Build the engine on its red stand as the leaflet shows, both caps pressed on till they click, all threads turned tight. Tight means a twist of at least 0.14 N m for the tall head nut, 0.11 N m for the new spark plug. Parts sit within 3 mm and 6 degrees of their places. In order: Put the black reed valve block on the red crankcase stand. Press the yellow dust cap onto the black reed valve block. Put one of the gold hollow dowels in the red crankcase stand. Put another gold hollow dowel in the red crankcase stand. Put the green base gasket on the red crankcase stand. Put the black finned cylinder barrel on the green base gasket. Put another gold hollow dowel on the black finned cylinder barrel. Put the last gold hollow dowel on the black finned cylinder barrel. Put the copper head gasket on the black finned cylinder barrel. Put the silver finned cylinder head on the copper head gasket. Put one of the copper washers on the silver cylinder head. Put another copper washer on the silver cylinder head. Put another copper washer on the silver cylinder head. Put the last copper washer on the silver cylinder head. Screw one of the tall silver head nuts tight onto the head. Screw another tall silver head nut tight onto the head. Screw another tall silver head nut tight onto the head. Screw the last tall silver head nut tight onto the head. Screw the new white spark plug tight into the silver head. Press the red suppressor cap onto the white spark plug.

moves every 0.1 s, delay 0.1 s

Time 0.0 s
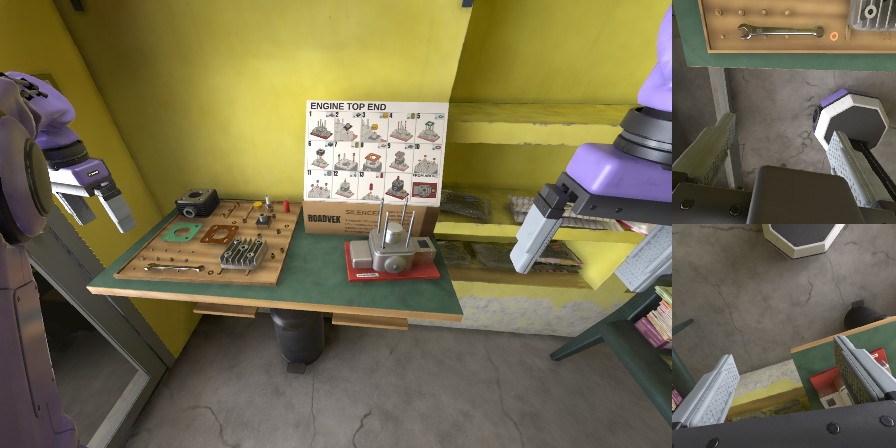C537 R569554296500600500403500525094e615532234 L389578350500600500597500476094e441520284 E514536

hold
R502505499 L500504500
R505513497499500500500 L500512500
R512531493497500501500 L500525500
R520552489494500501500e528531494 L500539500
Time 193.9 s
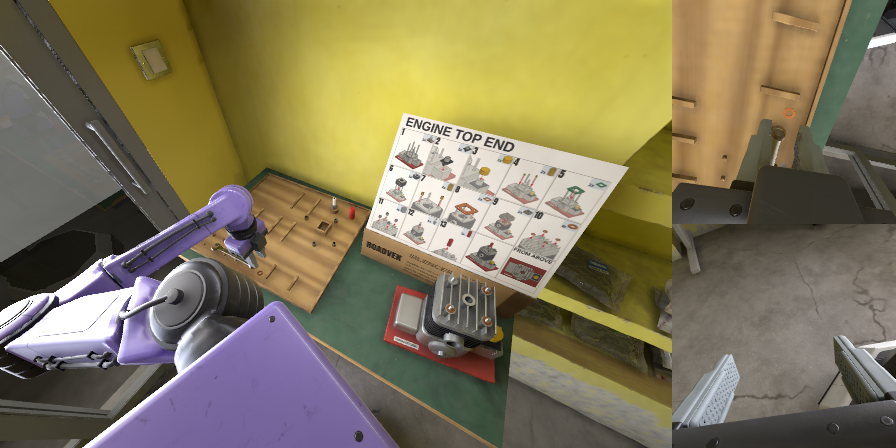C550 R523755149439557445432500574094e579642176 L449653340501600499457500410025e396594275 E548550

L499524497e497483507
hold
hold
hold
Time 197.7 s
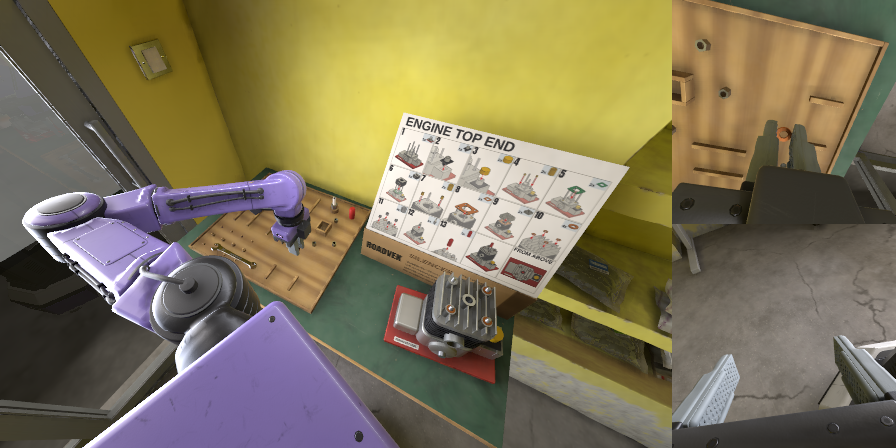C550 R523754148439557445432500574094e579642176 L480644345500600500455500411015e402579310 E548550

L572463472
L570464469499501499500
L569466468
L568469468
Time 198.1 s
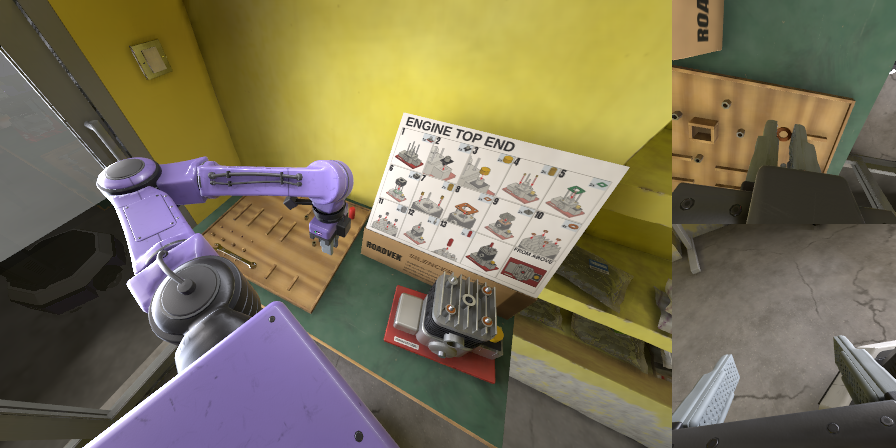C550 R523754148439557445432500574094e579642176 L503632336500600500453500411015e417577331 E548550

L569471469500501500500
L571472469
L573472469
L575472469500501499500e587478516
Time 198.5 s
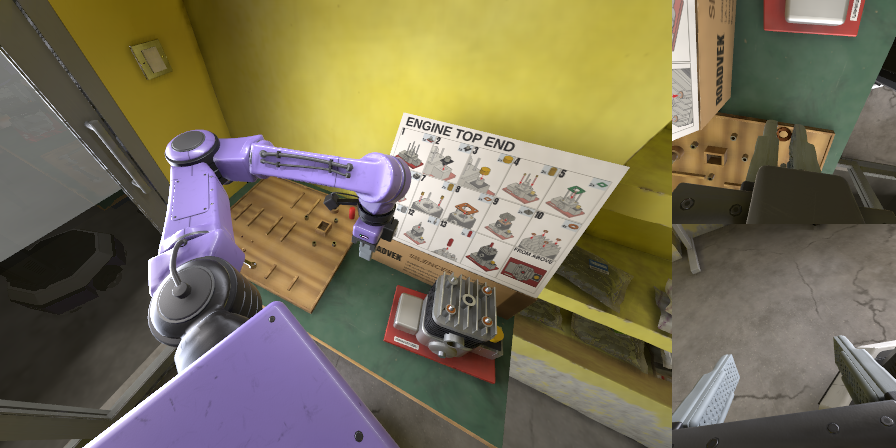C550 R523754148439557445432500574094e579642176 L525622326499600500452500412015e441572345 E548550

L576472469e585479507
L575472469e583480498
L571474470e578480490
L561477474500501499500e566483486
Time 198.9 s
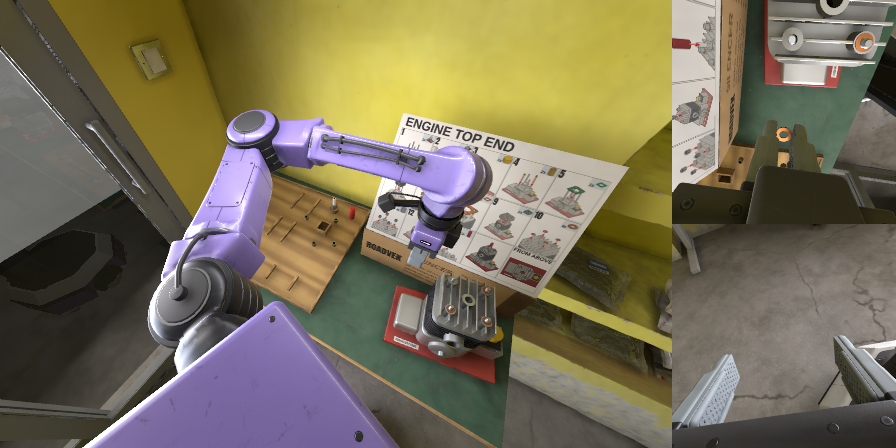C550 R523755148439557445432500574094e578642176 L549613316499600500452500412015e469565349 E548550

L549484480
L533498488
L518511494
L508515499499500499497
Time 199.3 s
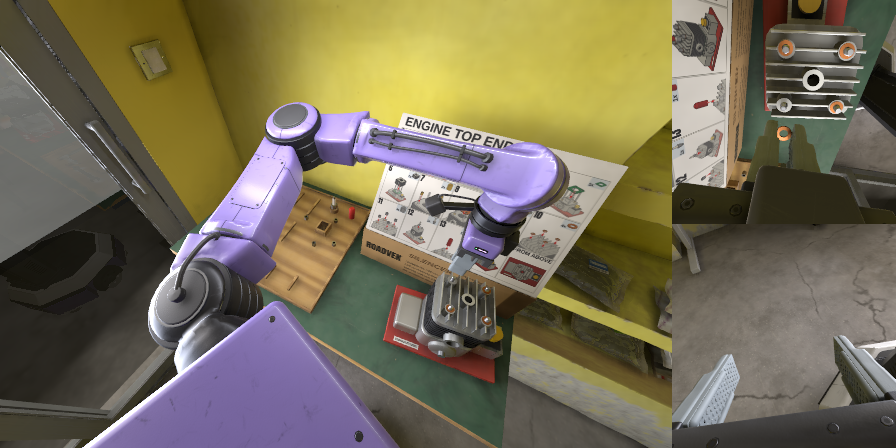C550 R523755149439557445432500574094e578642176 L564609310499600501451500413014e488560345 E548550

hold
hold
hold
hold
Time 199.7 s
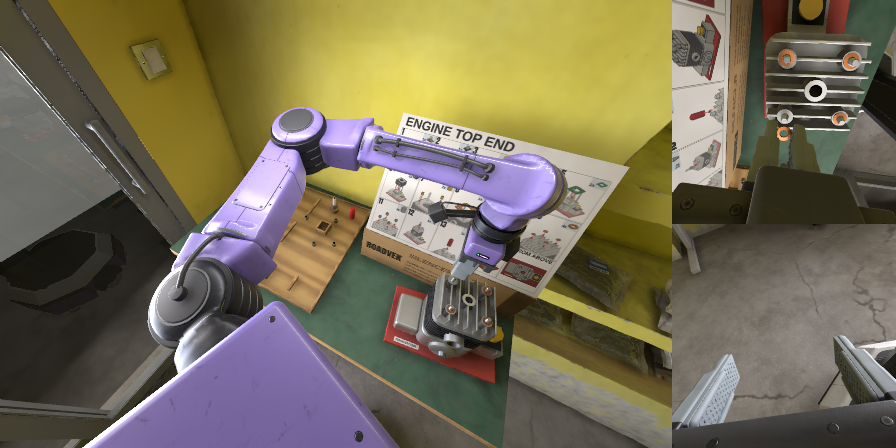C550 R523754148439557445432500574094e579642176 L566612309500600500451500413014e490562344 E548550

hold
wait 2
L499509500
L499518500
L499524500e499514503
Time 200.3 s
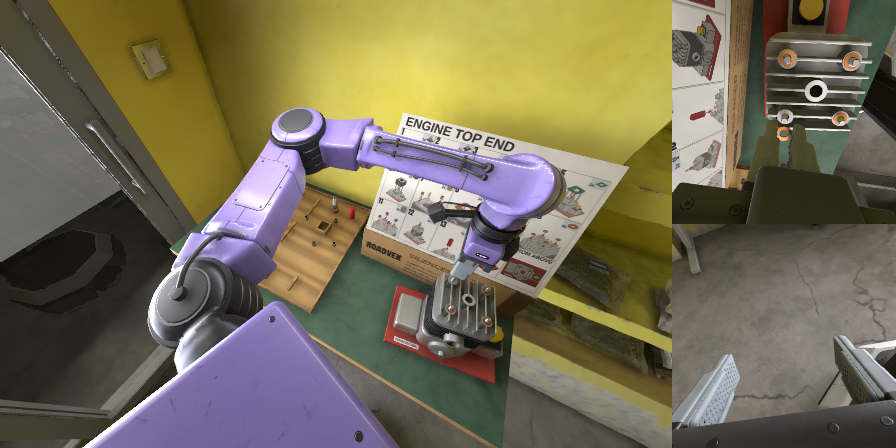C550 R523754148439557445432500574094e579642176 L566613310500600500451500413014e490562345 E548550

L500522500e501514502
L500517500501500499500e500512502
L500512500
hold
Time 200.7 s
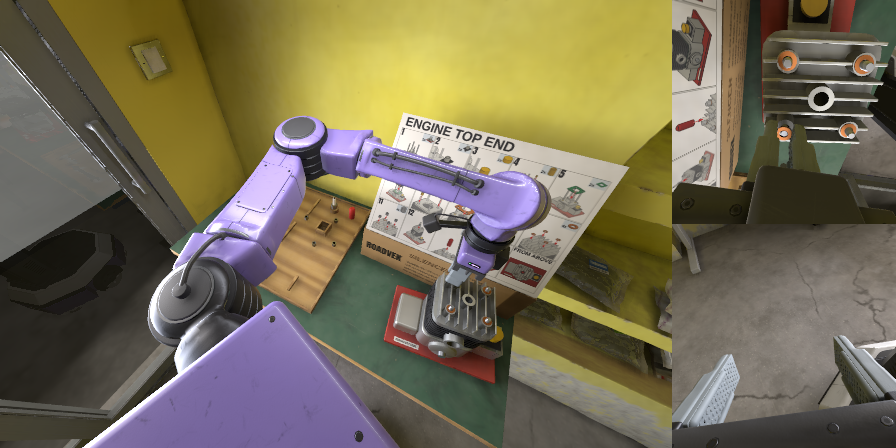C550 R523755148439557445432500574094e579642176 L566620309500600500451500413014e490566345 E548550

L500503500
hold
hold
hold
